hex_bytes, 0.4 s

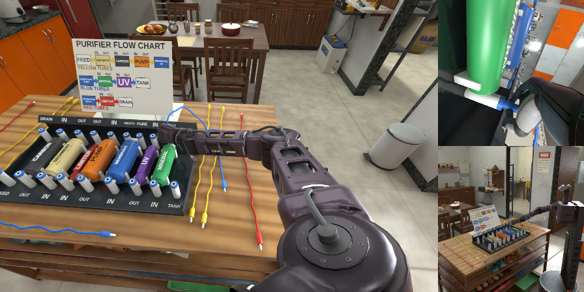R -192 520 576, -12 46 88, -99 -8 -9, 3, tips 13 28 90, 16 48 92, 6 38 53, -9 36 47, -18 35 43. Base. Head -41 46. Camera 614, 0 72 70, 100 0 0

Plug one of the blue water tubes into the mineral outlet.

7FA8047FC800800800D877DA6CF8747CB9398768007F981A8038098167FE7FA814800800800800800
